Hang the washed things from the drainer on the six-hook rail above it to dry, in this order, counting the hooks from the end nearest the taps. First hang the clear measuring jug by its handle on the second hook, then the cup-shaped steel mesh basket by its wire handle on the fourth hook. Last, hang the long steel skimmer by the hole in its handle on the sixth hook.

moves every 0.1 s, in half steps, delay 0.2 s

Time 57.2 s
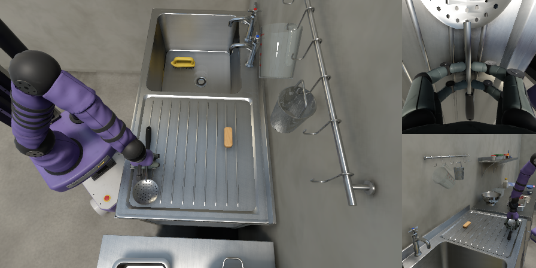C565 R442739325500600509400500494007t518488631i518511631m482510631r482489631e408603336

Rt500502497i500494496m500494496r500506496
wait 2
Rr500507496
hold
Rm500494496
hold
R500492500
R500474500
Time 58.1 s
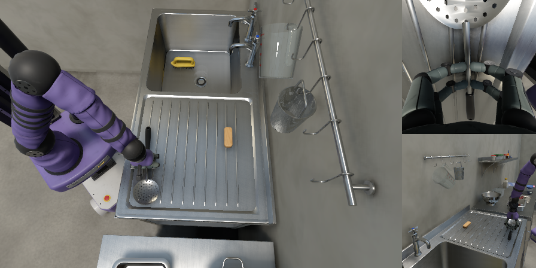C565 R442739325500600509400500494004t518489630i518509631m482509631r482490631e408603336

R500450500i500495497m500493496r500508495
R498430501t500503499i500494497m500492495r500509494
R502416499500502500500i500493496m500491494r500510493
R505408497500506500500t500504498m500490494r500511493
R510412497501516502500i500492495r500512492
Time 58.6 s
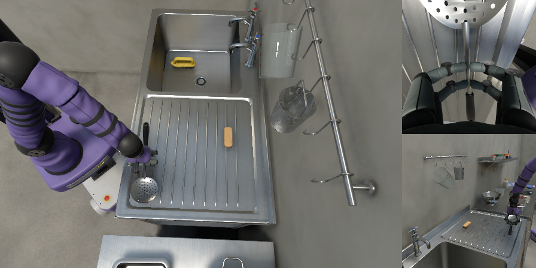C565 R442727325500600509400500494003t518489630i518508630m482509631r482490631e399598337

R517426493503528501500t500505497i500491495m500489493r500513491
R524442490504534500500m500488493r500514491
R526456489504536500500t500506497i500490494m500487492r500515490
R524464490503536498500t500507496i500489493r500515489
R524464490503536498500i500488493m500486491r500516489
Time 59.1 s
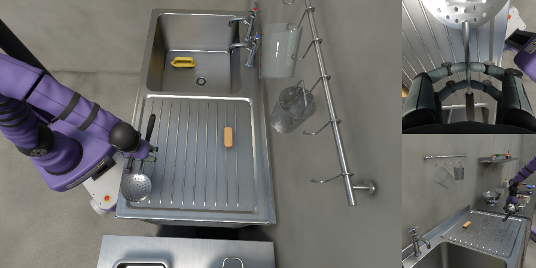C565 R447706323502599511402500517003t518489630i518508630m482509630r482489631e383592334

R527462487505536497500
R530462487505534497500
R530460487505534497500
R531458486507536496500
R533454485508536493500
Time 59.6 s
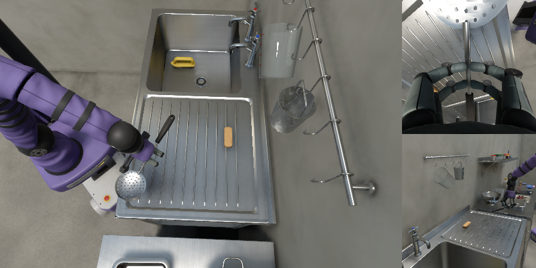C565 R455696320509599513413501550003t518489630i518508630m482509630r482489631e381592332

R535452484508534493500
R533452485508534493500r500517488
R535452484507534492500
R537450483506534490500
R539448484506534490500
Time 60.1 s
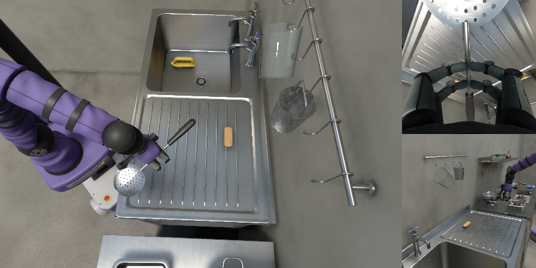C565 R465683315519597515435501576003t518489630i518508630m482509630r482489631e380591331

R540446486506534490500
R539444484506534490500
R540444481505534488500
R543444482504534486500
R546440483504532486500
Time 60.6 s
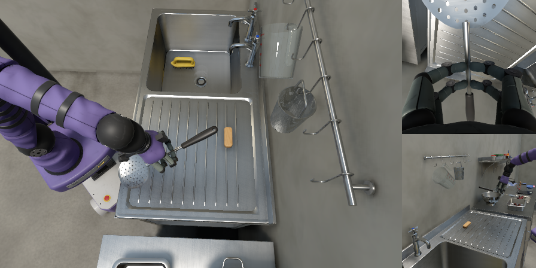C565 R476668311533594512464501593003t518489630i518508630m482509630r482489631e379591330

R547434482504532486500
R550432478504532486500
R554428478504530486500e530508520
R554426478504526486500
R555426480505520488500
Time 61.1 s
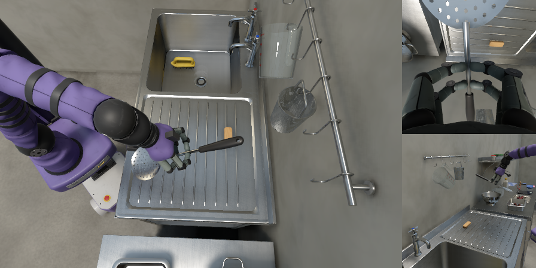C565 R490650305547588502495500600003t518489630i518508630m482509630r482489631e381592332

R553428476503516489500
R553432476504512491500r500517486
R552432479504512491500
R551430477504512491500
R539446484502508492500
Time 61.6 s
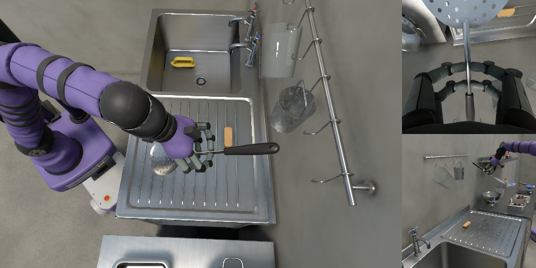C565 R505630298555583497512496599003t518489630i518508630m482509630r482489631e395597335

R518476492501502495500
R502492499
R498496501
hold
R502500492498500501500
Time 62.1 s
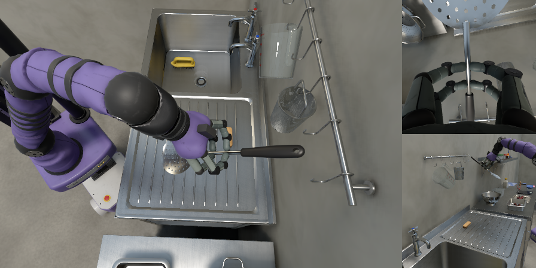C565 R512621295559581495517493598003t518489630i518509630m482509630r482489631e406602331

R507500475496498500500
R513502462492494502500
R514502460492494502500
R514502460492496502500
R512500461492494502500
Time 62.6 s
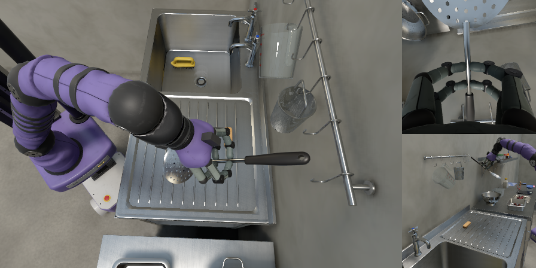C565 R514621289558581494514498599003t518489630i518509630m482509630r482489631e409604329

R511502463494496501500
R512506470494498501500
R509504483497498502500
R503502494
hold
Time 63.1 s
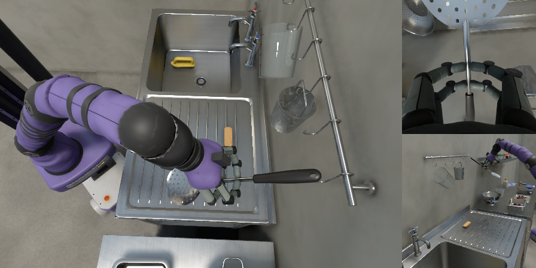C565 R517623280556582491511504599003t518490630i518509630m482509630r482489631e417609321

hold
hold
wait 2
R497496499
Rt500506497i500489494
hold
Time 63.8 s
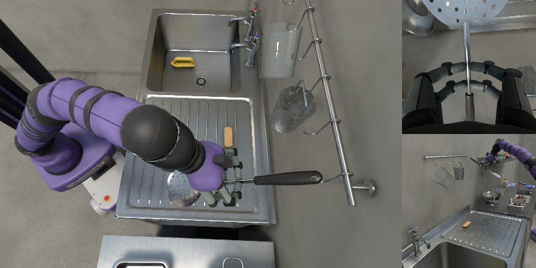C565 R518623279556582491510504599003t518490630i518509630m482509630r482489631e418610319

hold
R500504500500500504500
R498510501501500509500
hold
R501502502
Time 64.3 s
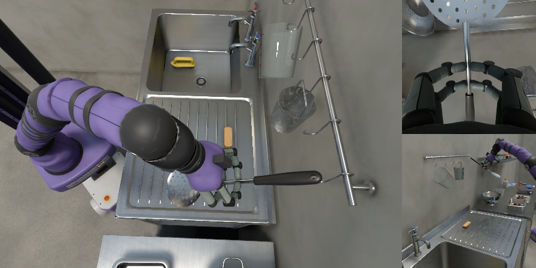C565 R517623279555583491510504599003t519490630i518509631m482509630r482490631e418611319

R498498501
hold
R500500500
R500504500499500503500
R500510500
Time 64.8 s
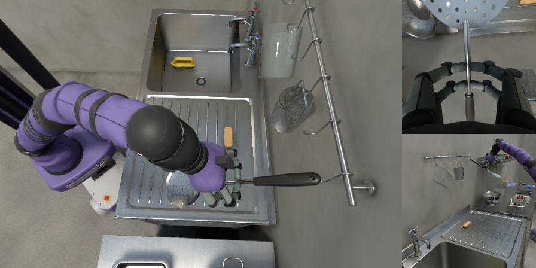C565 R517624279553584491510504599003t519490630i518509631m482509630r482489631e420612317

R502514499
R503510501501500497500
R503506501
hold
hold
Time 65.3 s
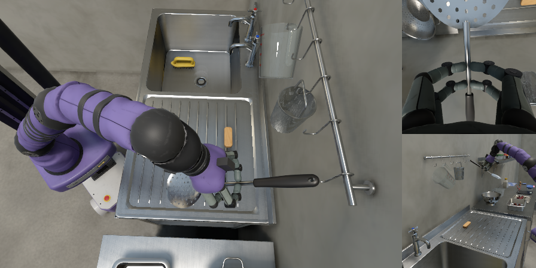C565 R518627279553585491510504599003t519490630i518509631m482509630r482489631e420612319

hold
R511516498499498487500
R521534497497498471500m500486492r500518486
R526540501499498466500
R533540497498498464500
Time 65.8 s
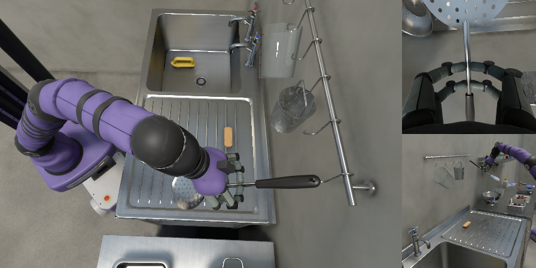C565 R520630279559580491509504599003t519490630i518509631m482509630r482490631e417610322

R539542496497500463500
R541538499499500462500
R543532498499498462500
R546528496499498462500
R542522497497498467500
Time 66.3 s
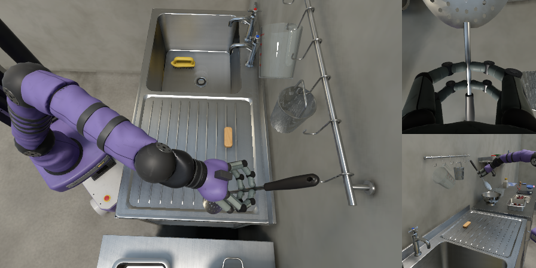C565 R531641278583555491509502600003t519490631i518509631m482509630r482490630e408603327

R533514497498500473500e503508454
R530512499499500475500
R534512499499498475500
R542512501498498473500
R547512501498500469500i500488492
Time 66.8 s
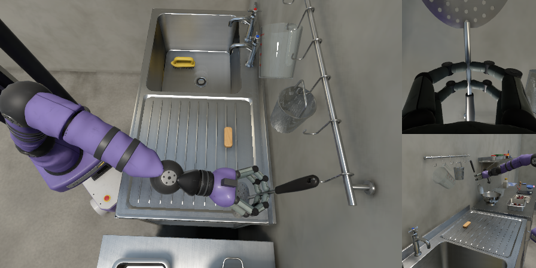C565 R542646277596528491509501600003t519490631i518509631m482509631r482490630e409604316

R550510499498500464500
R545508497499500466500
R524506498501502481500
R504500500
R498496501499500498500
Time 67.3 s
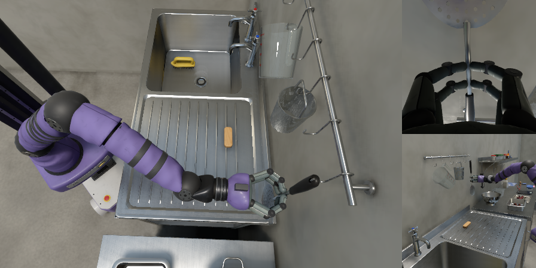C565 R555649277600500492508500600003t519490631i518509631m482509631r482490630e423616318

R500500500
hold
hold
Rt500505497m500487492r500516488
Rt500502499i500495497m500494497r500508495
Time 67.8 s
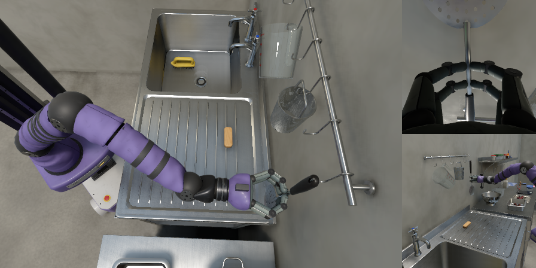C565 R555648277600499492508500600003t519490631i518509631m482509631r482490630e425617319

Rt500499500i500500501m500500501r500500501
Ri500501500m500501500r500499500
Rt500498500i500502500m500502500r500498500
Rt500497500i500503500m500503500r500497500
Rt500492500i500509500m500508500r500492500
Rt500489501i500513499m500512500r500488500
Rr500491500
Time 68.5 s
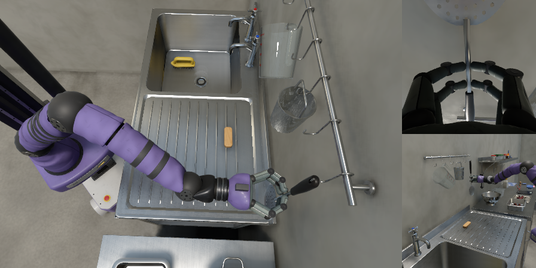C565 R555648277600499492508500600007t519488631i518511632m482511631r482488631e425617319

Rt500495500
Rr500498500
hold
hold
hold
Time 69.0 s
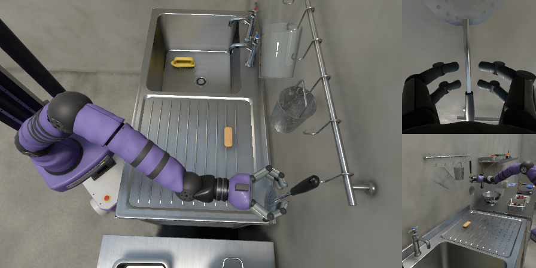C565 R555648277600499492508500600031t519477631i518523631m482523631r482477631e425617319

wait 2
R478500501500500504500t500497500i500503500m500503500r500497500
R455498503500500507500t500491501i500508500m500509500r500491500
R438494504501500509500t500488505i500513507m500514507r500486507
R430498503501500513500t500489507i500512508m500512508r500488508
R419498503500500516500m500508506
R408496505500500516500
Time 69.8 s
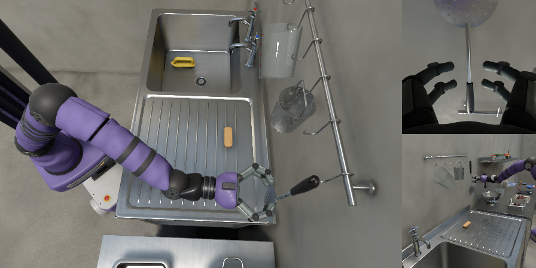C565 R544648277600505491509500600050t519467634i518533634m482533635r482467635e418611320

R405496504500500516500t500499501
R413498502500500516500
R447500501502498511500
R484500500
hold
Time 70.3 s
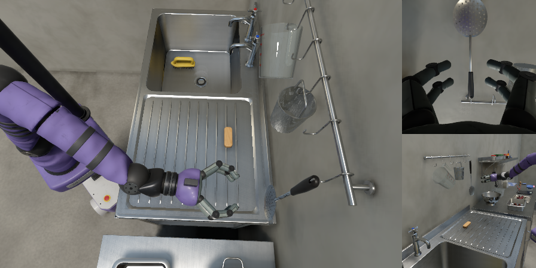C565 R520648278598519491509501600060t519462639i518538639m482538639r482462639e397598321

hold
hold
hold
hold
hold
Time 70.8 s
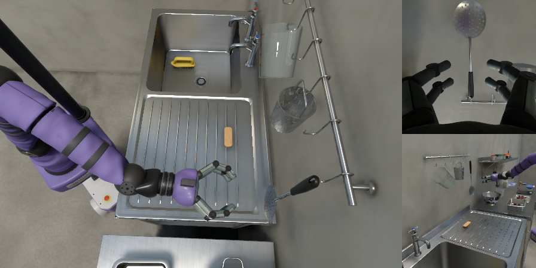C565 R520648278598520492508500600060t519462638i518538639m482538639r482462639e395597321

hold
hold
hold
hold
hold
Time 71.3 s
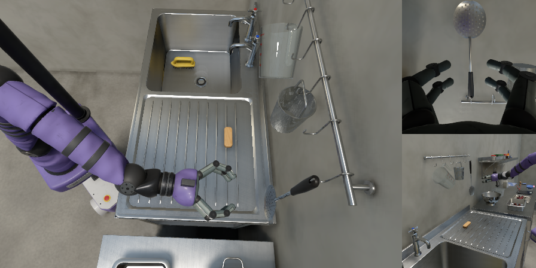C565 R520648278598520492508500600060t519462638i518538639m482538639r482462639e395597321

done
